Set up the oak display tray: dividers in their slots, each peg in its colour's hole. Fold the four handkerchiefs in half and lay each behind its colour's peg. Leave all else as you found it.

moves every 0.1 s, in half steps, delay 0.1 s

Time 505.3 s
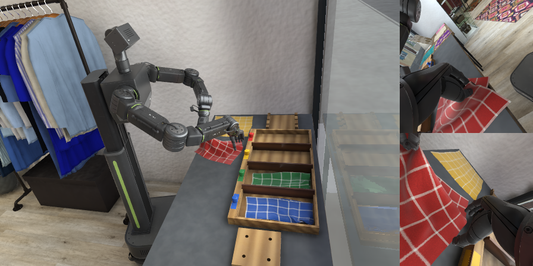C529 R518698559507600498530500595061t513502605i518576605m503576605r489577602l478575592e452637494 L474691578500600500527500596000t513464603i517452605m503453605r489458603l477456592e464635670

R494504495501518506500t500504500i500499500m500499500
R494506495503520507500t500501500m501500500 L498502499
R494508495503520507500 L498502499
R495508496503522507500r501499500l499502499 L497504498
R497508498503520507500 L497504498
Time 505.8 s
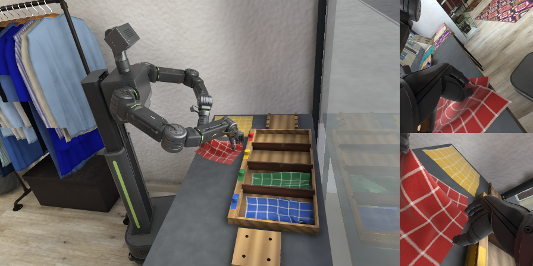C529 R517699558502600499542500591059t513504605i518575605m504576605r489577602l477575592e451637493 L474692578500600500527500596000t513464603i517452605m503453605r489458603l477456592e464635670

R497510498502516504500m499500500 L497504498
R497512500 L498504499
R497512500502506501500 L498504499
R497514500 L498504499
R497514500 L497504498
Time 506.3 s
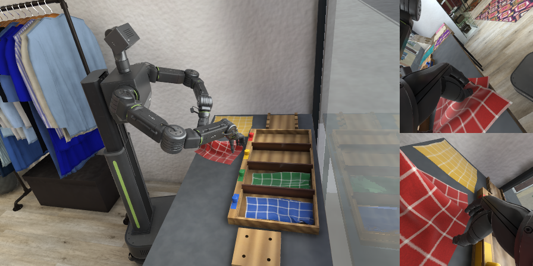C529 R517702558500600500549500587059t513504605i518575605m503576605r490576602l477574592e450638493 L474693577500600500527500596000t513464603i517452605m503453605r489458603l477456592e464636669

R499512502
R499510502 L497502498
R499510502
R497510500
R497510500 L499500502
